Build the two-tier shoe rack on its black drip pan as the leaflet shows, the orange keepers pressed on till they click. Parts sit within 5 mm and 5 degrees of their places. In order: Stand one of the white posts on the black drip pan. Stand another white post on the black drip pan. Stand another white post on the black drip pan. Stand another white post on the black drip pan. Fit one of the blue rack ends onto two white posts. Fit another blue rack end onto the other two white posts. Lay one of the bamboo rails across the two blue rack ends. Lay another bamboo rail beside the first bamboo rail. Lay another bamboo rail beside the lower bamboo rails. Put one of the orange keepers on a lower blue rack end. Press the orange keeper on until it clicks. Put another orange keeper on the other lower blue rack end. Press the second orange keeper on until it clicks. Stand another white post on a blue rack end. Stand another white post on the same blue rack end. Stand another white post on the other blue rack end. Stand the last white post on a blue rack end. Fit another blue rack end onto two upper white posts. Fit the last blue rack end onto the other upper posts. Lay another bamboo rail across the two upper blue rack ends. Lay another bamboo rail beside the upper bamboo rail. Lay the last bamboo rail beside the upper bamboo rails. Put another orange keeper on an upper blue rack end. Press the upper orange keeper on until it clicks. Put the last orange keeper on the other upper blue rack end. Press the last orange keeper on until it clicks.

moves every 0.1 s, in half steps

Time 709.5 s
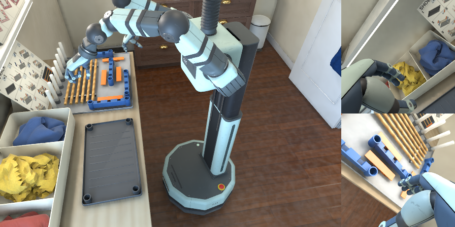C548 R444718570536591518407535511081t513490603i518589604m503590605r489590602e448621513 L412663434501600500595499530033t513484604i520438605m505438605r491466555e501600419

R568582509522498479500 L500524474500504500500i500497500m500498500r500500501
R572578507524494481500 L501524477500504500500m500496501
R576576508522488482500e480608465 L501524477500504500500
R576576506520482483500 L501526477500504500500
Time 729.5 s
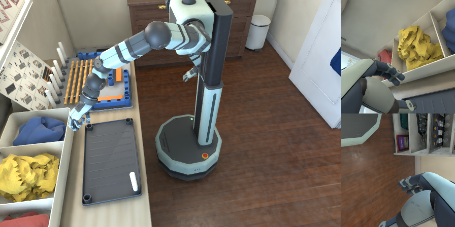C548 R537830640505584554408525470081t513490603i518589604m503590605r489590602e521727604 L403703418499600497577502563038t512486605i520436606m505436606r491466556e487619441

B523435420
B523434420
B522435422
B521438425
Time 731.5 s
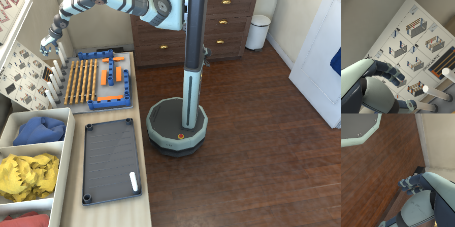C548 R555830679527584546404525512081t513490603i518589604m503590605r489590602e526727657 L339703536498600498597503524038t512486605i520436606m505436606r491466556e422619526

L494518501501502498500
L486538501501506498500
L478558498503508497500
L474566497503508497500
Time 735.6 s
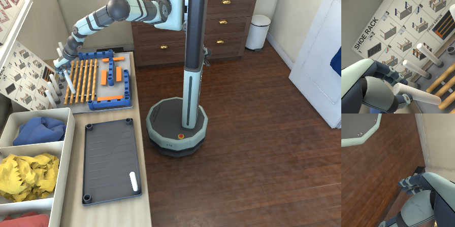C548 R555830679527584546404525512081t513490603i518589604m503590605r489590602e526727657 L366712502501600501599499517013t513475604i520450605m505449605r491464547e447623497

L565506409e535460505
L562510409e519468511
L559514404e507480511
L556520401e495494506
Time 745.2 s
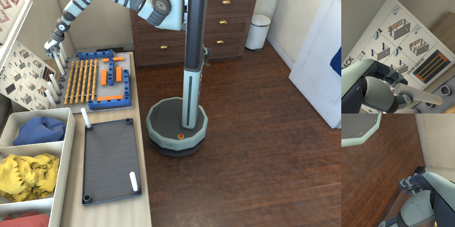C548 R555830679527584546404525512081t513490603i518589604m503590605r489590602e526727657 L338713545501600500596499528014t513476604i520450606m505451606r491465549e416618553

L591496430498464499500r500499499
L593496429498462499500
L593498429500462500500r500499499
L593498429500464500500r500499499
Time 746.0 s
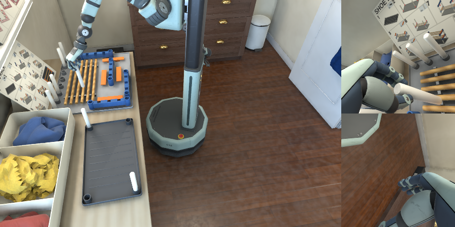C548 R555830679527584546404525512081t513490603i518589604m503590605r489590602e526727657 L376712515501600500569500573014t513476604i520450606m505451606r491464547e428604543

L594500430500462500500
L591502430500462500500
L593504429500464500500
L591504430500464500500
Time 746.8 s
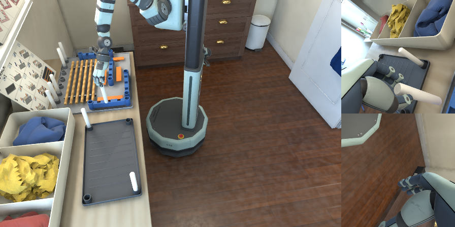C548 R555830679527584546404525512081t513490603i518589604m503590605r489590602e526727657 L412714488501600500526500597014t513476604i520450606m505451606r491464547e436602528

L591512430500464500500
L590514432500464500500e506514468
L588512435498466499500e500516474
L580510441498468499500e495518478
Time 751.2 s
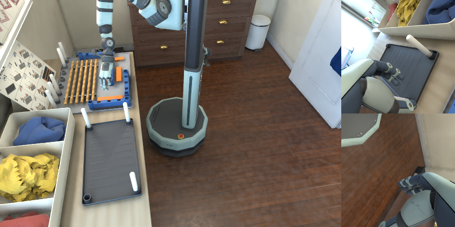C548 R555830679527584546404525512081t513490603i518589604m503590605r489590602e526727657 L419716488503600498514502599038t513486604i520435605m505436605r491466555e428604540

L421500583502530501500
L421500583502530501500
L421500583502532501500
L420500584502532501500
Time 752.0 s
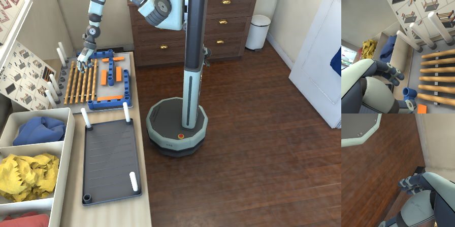C548 R555830679527584546404525512081t513490603i518589604m503590605r489590602e526727657 L383717524502600498557501582038t512486604i520435605m505436605r491466555e424607562

L421500583502532501500
L422500581502530501500
L422500581502530501500
L422502581502532501500
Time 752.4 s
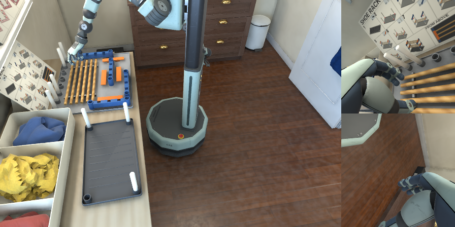C548 R555830679527584546404525512081t513490603i518589604m503590605r489590602e526727657 L368718539501600498572500569038t512486604i520435605m505436605r491466555e422611568

L422500581500532500500
L422500581500530500500
L422500581503530500500
L424502582503532500500
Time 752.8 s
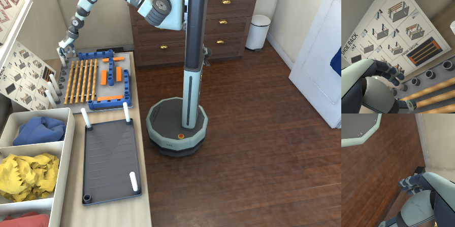C548 R555830679527584546404525512081t513490603i518589604m503590605r489590602e526727657 L349719558502600499587499549038t512486604i520435605m505436605r491466555e418617573

L422502581502532501500
L424502580502530501500
L426500577502530501500
L431500570502528501500
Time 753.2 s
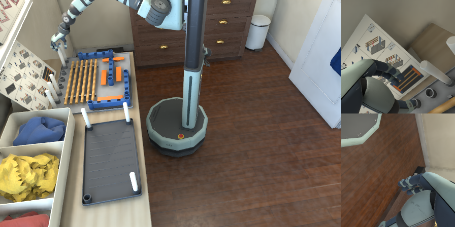C548 R555830679527584546404525512081t513490603i518589604m503590605r489590602e526727657 L333719575502600499596499529038t512486604i520435605m505436605r491466555e414628576

L447500555500522500500
L464500537500514500500
L482496519
L496496505502502501500
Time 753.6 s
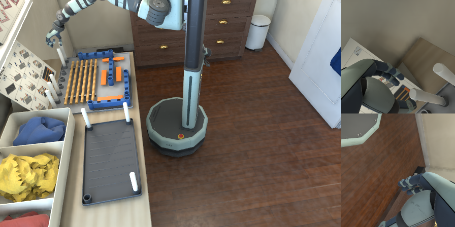C548 R555830679527584546404525512081t513490603i518589604m503590605r489590602e526727657 L324720583502600499598498517038t512486604i520435605m505436605r491466555e411637577

hold
hold
hold
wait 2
L503500497
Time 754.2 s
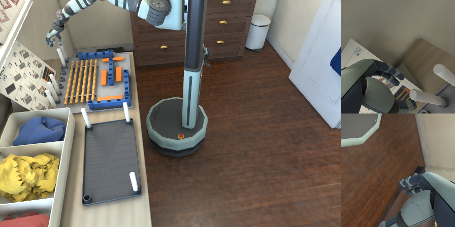C548 R555830679527584546404525512081t513490603i518589604m503590605r489590602e526727657 L324720583502600500598498517038t512486604i520435605m505436605r491466555e411637577

hold
L503498497
hold
hold
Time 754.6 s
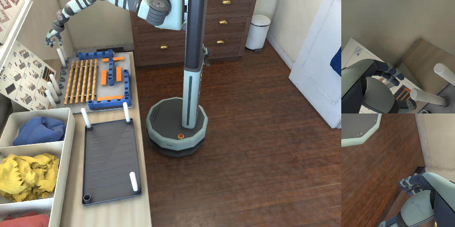C548 R555830679527584546404525512081t513490603i518589604m503590605r489590602e526727657 L324720583502600500598498517038t512486604i520435605m505436605r491466555e411637577

L503510500t500496500i500504500m501503500
L503522500t500495500i500505500m501504500
L503536500t500495500i500505500m500504500
L503540500t500496500i500505500m500504500
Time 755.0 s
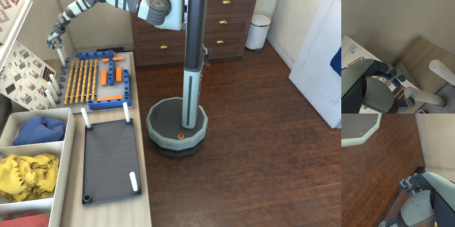C548 R555830679527584546404525512081t513490603i518589604m503590605r489590602e526727657 L324724583502600500598498517030t513482604i520440605m505439605r491466555e410640577

L504538498t500496500i500505500m500504500
L503526500t500496500i500505500m500504500
L501512498t500496500i500505500m500504500
L503504500t500496500i500506500m500504500
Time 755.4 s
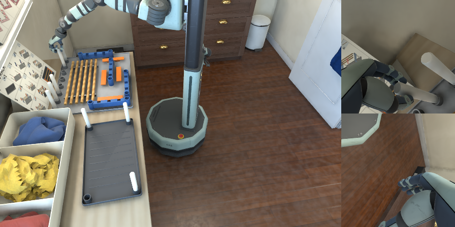C548 R555830679527584546404525512081t513490603i518589604m503590605r489590602e526727657 L324730583502600500598498517019t513477605i520447606m505445605r491466555e410644577

Lt500496500i500506500m500504500
Lt500501500i499501500m500504500
Lm500505500
Lm500505500
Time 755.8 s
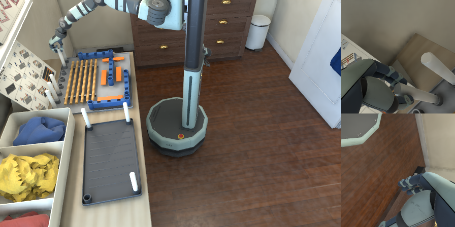C548 R555830679527584546404525512081t513490603i518589604m503590605r489590602e526727657 L324730583502600500598498517017t513478605i520448606m505450605r491466555e410644577

Lt500497499i500502499m500499500
Lt500492498i500504499m500500499r500500499
Lr500500497
Lt501492499i499504499m500503499
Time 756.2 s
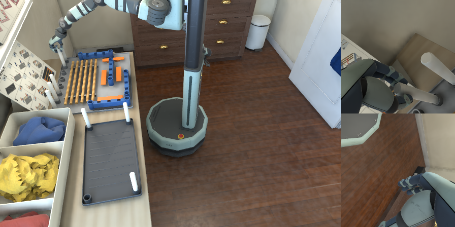C548 R555830679527584546404525512081t513490603i518589604m503590605r489590602e526727657 L324730583502600500598498517015t512476604i520449606m505449605r491466554e410644577

Lt501492499i499505499m500504499r500500498
Lt501492498i499506498r500500498
Lr500500498
Lr500500498
hold
L501494498t501491498r500500498
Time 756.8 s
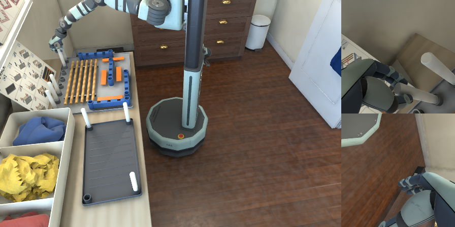C548 R555830679527584546404525512081t513490603i518589604m503590605r489590602e526727657 L324730583502600500598498517014t512476604i520450605m506450605r492466550e410644577

L501476498
L501454498
L504436498r500499499
L508428494
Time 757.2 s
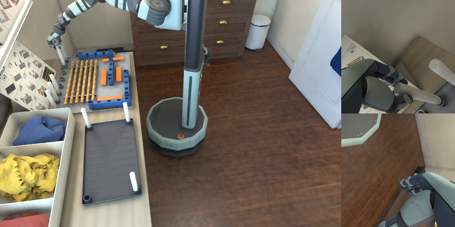C548 R555830679527584546404525512081t513490603i518589604m503590605r489590602e526727657 L324722583502600500598498517014t512476604i520450605m506450605r492466549e411638577

L518432478
L529440459500498500500t502491498i499505499r500499499
L543446439500496500500
L554450425500496500500
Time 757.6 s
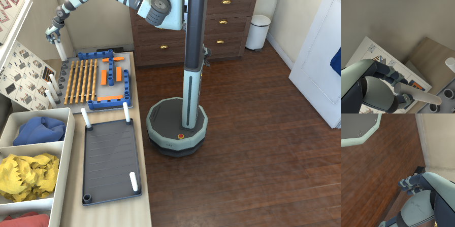C548 R555830679527584546404525512081t513490603i518589604m503590605r489590602e526727657 L329710576501600500598499519014t513476605i520449606m506450605r491464548e415624573

L559454419500496500500
L560456418499496502500
L559456419500494500500
L561456420500494500500
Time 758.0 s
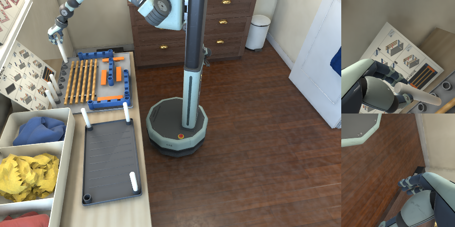C548 R555830679527584546404525512081t513490603i518589604m503590605r489590602e526727657 L340702561501600499598500521014t513476605i520449606m506450605r491464547e423609566

L559456419
L561456420500496500500
L557458425500496500500
L553462430500496500500
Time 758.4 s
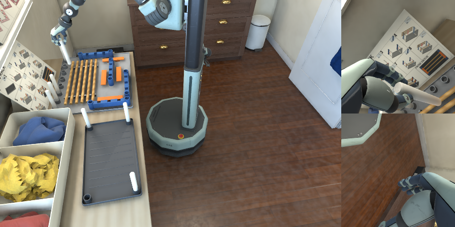C548 R555830679527584546404525512081t513490603i518589604m503590605r489590602e526727657 L354692543500600500597500525014t513476605i520449606m506450605r491464547e432598557

L542470446500496500500
L529478462
L515488482
hold
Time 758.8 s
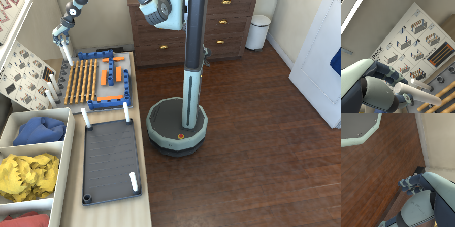C548 R555830679527584546404525512081t513490603i518589604m503590605r489590602e526727657 L360687534500600500596500527014t513476605i520449606m506450605r491464547e438594552

hold
L502498501
Lt500492498i499506498
hold
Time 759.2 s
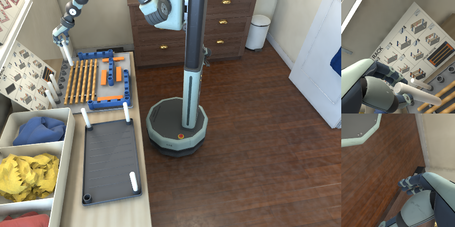C548 R555830679527584546404525512081t513490603i518589604m503590605r489590602e526727657 L360687534500600500596500527014t513476605i520449606m506450605r491464547e438594552

L504496501
hold
hold
hold
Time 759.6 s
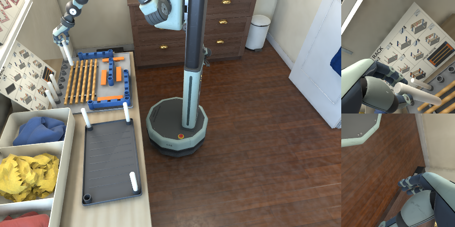C548 R555830679527584546404525512081t513490603i518589604m503590605r489590602e526727657 L360687535500600500596500527014t513476604i520449606m506450605r491464547e438594552

B501502503
B502509511
B504520523
B506531535
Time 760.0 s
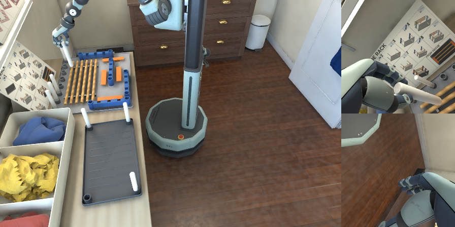C548 R551831678526585547403525509081t513490603i518589604m503590605r489590602e523727654 L361686528500600499596500529014t513476604i520449606m506450605r491464547e438594547

B508540547
B510548557
B511555566
B511560571
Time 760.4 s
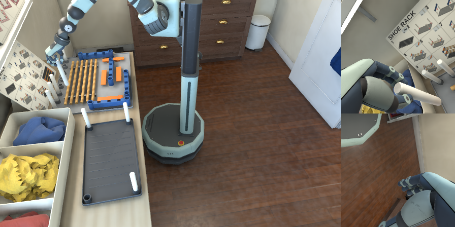C548 R530830665518584550403525494081t513490603i518589604m503590605r489590602e506727638 L366687487501600500590500544014t513476604i520449606m506450605r491464547e440594518

B511564576
B511567578
B511567579
B511564576
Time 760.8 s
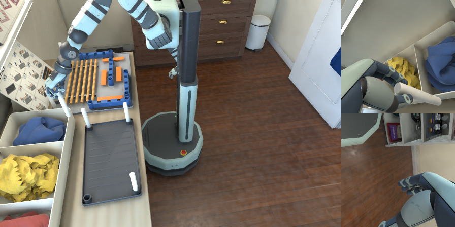C548 R506830643507584553407525472081t513490603i518589604m503590605r489590602e489727611 L385687432500600500578500563014t513476604i520449606m506450605r491464547e450593480

B510560572
B510555565
B509548557
B508540547
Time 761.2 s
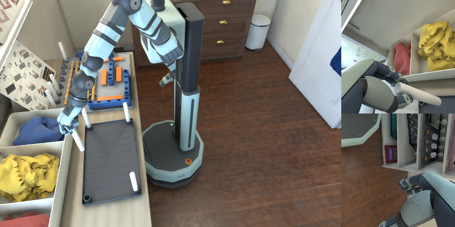C548 R489830619496584554414525455081t513490603i518589604m503590605r489590602e478727585 L411687389500600501564499576014t513476604i520449606m506450605r491464547e466593449

B506530536
B504520524
B502509512
hold
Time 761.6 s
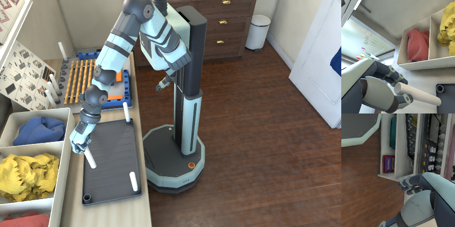C548 R484830609492584554418525449081t513490603i518589604m503590605r489590602e476727574 L423687374500600501558499581014t513476604i520449606m506450605r491464547e473593437

hold
hold
hold
hold
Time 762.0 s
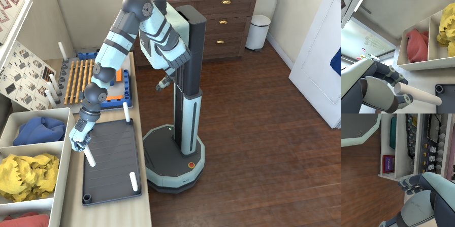C548 R484830610492584553418525449081t513490603i518589604m503590605r489590602e475727574 L423687375500600500558500581014t513476604i520449606m506450605r491464547e473594437

hold
hold
hold
L495514496
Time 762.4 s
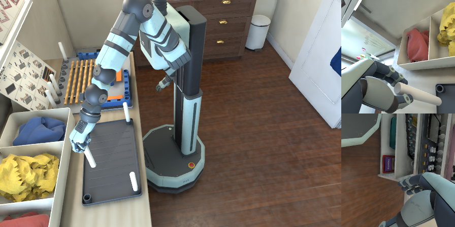C548 R484830609492584553418525449081t513490603i518589604m503590605r489590602e475727574 L423687374500600500558500581014t513476604i520449606m506450605r491464547e473594437

L490534484
L483558473499500502500
L477572465
L475582461497498503500
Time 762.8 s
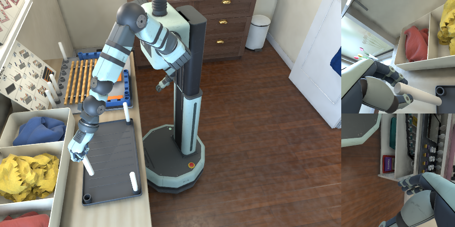C548 R484830609492584553418525449081t513490603i518589604m503590605r489590602e475727574 L420698369500600500558500581014t513476604i520449606m506450605r491464547e467601430

L474582463
L477578465t501492498i499506498m499504498
L479570469499500504500
L484554476m500503498
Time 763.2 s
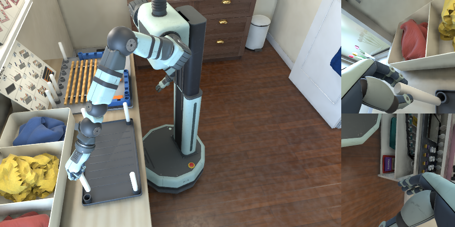C548 R484830609492584553418525449081t513490603i518589604m503590605r489590602e475727574 L415714362498600499558502582014t513476604i520450606m505450605r491464547e460615421

L490536484
L495518493
hold
hold
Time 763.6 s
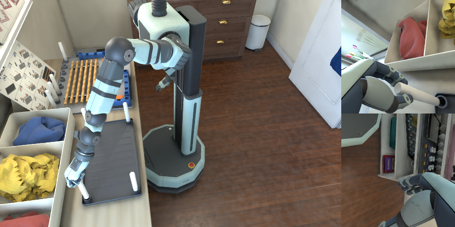C548 R484830609492584553418525449081t513490603i518589604m503590605r489590602e476727574 L413720359498600499558502582014t513476605i520450606m506450604r491464547e458620418

hold
L502496501
L502498501
L499502502502500501500
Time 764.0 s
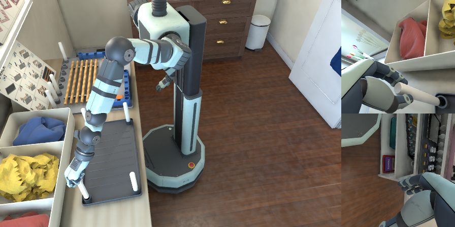C548 R484830609492584553418525449081t513490603i518589604m503590605r489590602e476727574 L413720359497600499558503582014t513476605i520450606m506450604r491464547e458620418

L497508503504500501500
L497508503
L499510504503500500500
L502520504
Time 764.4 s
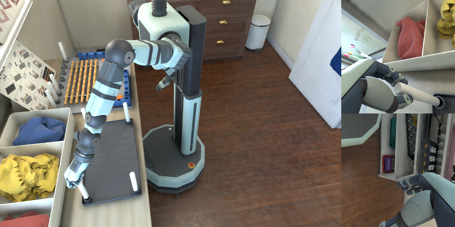C548 R484830609492584553418525449081t513490603i518589604m503590605r489590602e476727574 L412722359497600501558501582014t513476605i520450606m506450604r491464547e458622417

L502532504
L502536501
L500532500
L502520501
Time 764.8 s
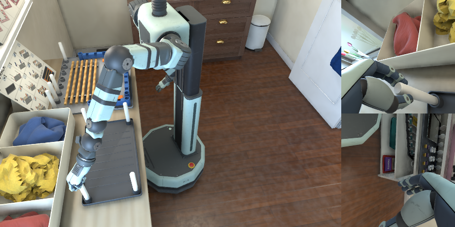C548 R484830609492584553418525449081t513490603i518589604m503590605r489590602e476727574 L412729359497600501558500582014t513476605i520450606m506450604r491464547e456627416

hold
hold
hold
L502496501t501494499i499505499m500502500
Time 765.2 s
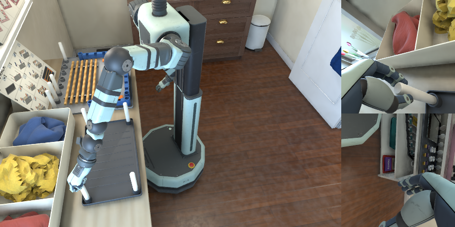C548 R484830609492584553418525449081t513490603i518589604m503590605r489590602e476727574 L413730360497600501558500582014t513476605i520450606m506450605r491464547e456628415

Lt500498500i500502500m500501500
L502494501t500501500i500499500m500500499
L500490503m500499500
L500476503m500499500
L503460503t500501500i500499500m500498500
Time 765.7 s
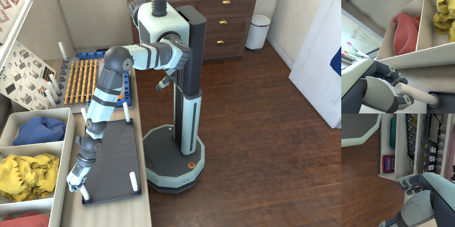C548 R484830609492584553418525449081t513490603i518589604m503590605r489590602e476727574 L412728359497600501558500582017t512478605i520448606m506449605r491464547e457626416

L508444506500498500500t500503500i500497500m500497500
L518438512498496499500t500506499i500492499m500492500r500501502
L539448525498490499500t500508500i500489500m500489501r500501504
L559468536498486499500t500510500i500488500m500488501r500501505
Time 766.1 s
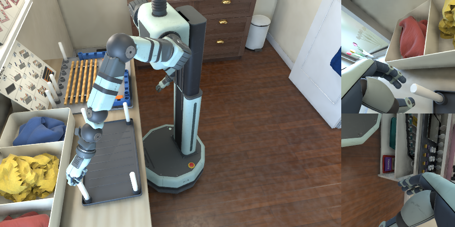C548 R484830609492584553418525449081t513490603i518589604m503590605r489590602e476727574 L415718361497600501556501583026t512482604i520443605m506443605r492465549e460616420

L559484536498486499500t500508500i500490500m500490500r500501505
L548492530498490499500t500504500r500501504
L527496517500494500500
hold
